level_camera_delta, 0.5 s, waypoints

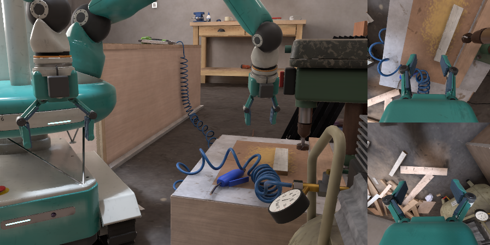R -229 174 612, 0 100 0, 88 0 47, 96. L 213 196 934, 5 94 34, 100 -5 -2, 56. Camera 346, 0 22 98, 100 0 0

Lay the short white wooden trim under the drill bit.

R500500500 L548582455519529502500
